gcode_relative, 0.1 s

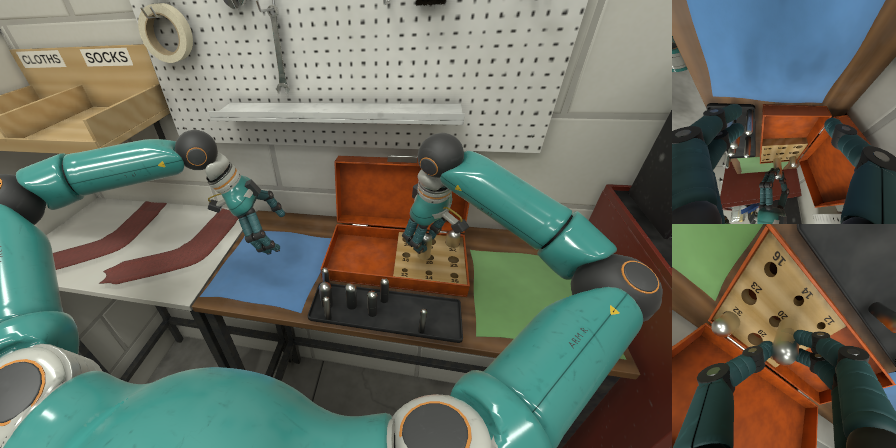R 557 -238 105, 25 1 -97, -69 70 -17, 19, tips 0 -18 145, 12 18 146, -12 17 146. L 531 92 132, 18 -42 -89, 98 8 16, 90, tips 0 54 146, 12 -53 147, -12 -53 147. Base. Camera -34 -179 596, 77 18 -61, 17 -98 -7

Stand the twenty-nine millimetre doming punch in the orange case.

T1 G91 G1 X13.1 Y-4.1 Z-1.4 A0.0 B0.0 C0.0 S4.1
T2 G91 G1 X0.0 Y0.0 Z0.0 A0.0 B0.0 C0.0 S89.9
